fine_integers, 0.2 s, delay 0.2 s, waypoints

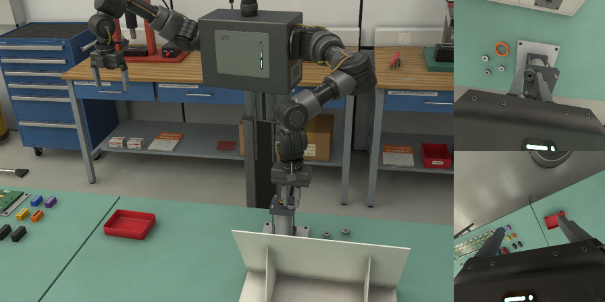R 453 -358 428, 0 0 -100, 0 100 0, 110. L 568 340 171, 0 0 -100, 11 -99 0, 23. Camera 1760 750 1018, -79 -41 -47, -43 90 -6
45325,-35803,42844,3,-31415,-1,11000,56771,34041,17083,-31364,-1777,6,2343

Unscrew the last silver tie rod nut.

45363,-35759,42814,5,-31418,-1,11000,56810,34097,17107,-31376,-1578,4,2943
